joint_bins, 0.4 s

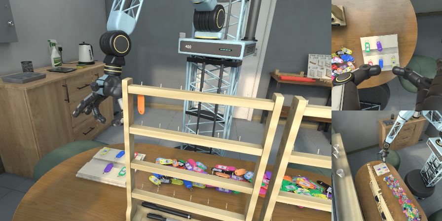R joints 5 50 -1 105 11 13 64, 757 -66 903, 20 1 -98, 16 -99 3, 26, tips 0 -26 158, 30 124 157, 0 24 160, -30 124 157. Torso joints 647. Camera 1211 454 1227, -79 -49 -37, -54 84 4

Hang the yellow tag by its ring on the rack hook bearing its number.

141 157 130 97 103 163 109 44 128 128 128 128 128 128 128 128 128 128 128 128 128
